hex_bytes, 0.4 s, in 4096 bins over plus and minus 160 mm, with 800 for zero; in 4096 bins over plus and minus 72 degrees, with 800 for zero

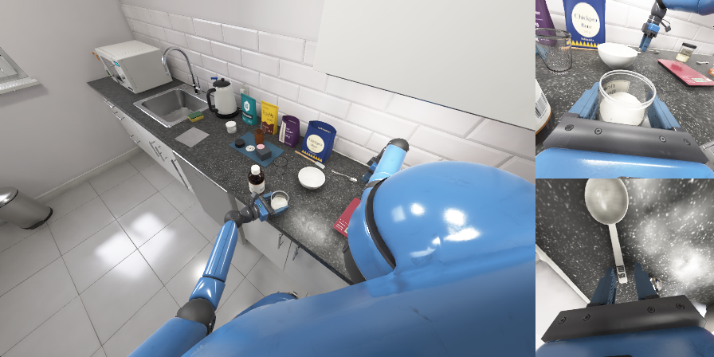R 510 702 597, -11 99 11, -72 0 -69, 34. L 55 680 438, 84 19 50, 51 0 -86, 77. Base. Head -29 50. Camera 724, 0 77 64, 100 0 0

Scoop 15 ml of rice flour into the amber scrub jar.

83291B83D7F7924688A36800800800800800800483800800800800800
